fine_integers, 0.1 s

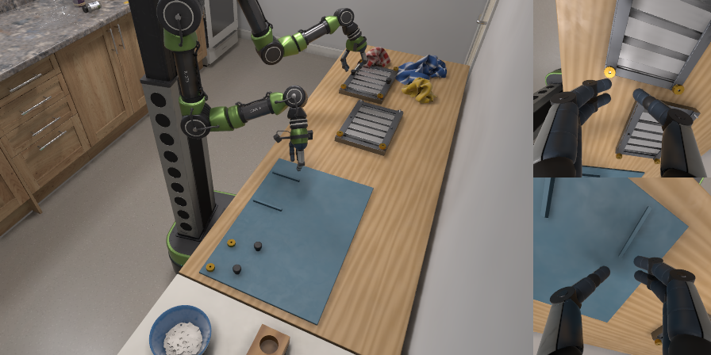R 430 -188 962, 0 1 -100, -42 91 1, 33, tips 0 -26 146, 12 24 147, -12 24 147. L 541 476 998, 0 -1 -100, 100 -4 0, 30, tips 0 24 145, 12 -23 146, -12 -23 147. Base. Camera 609 -1236 1904, -19 69 -69, 96 27 0
42966,-18753,96205,-6794,30627,138,3286,0,-2563,14553,1151,2436,14657,-1152,2430,14702,54086,47615,99752,22611,21726,-53,2968,0,2397,14543,1151,-2267,14645,-1152,-2296,14655,0,0,0

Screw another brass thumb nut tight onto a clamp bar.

39719,-26485,96167,-5991,30798,-7,3280,0,-2486,14575,1152,2406,14651,-1152,2528,14695,54098,47632,99740,22609,21725,-71,2985,0,2338,14536,1152,-2228,14640,-1151,-2306,14650,-2,-9,-4
